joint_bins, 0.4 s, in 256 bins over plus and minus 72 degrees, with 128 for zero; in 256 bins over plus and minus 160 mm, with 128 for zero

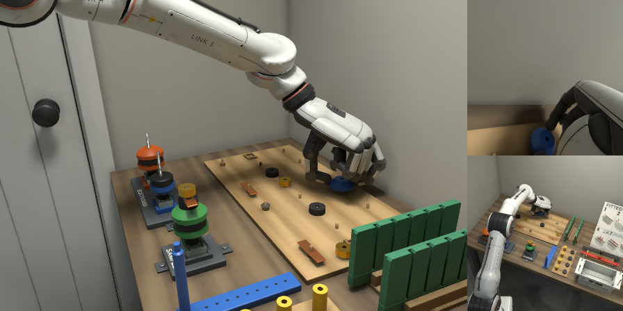R joints 14 45 71 -55 53 61, 787 -280 870, 2 -2 -100, 43 -90 2, 23, tips 24 36 155, 24 96 156, 9 64 90, -15 61 80, -31 59 73. Torso joints 453. Camera 155 -610 1228, 65 66 -38, 69 -72 -5

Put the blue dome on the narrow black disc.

127 119 135 129 130 125 15 128 128 128 128 128 128 128 128 128 128 128 128 128 128 128 128
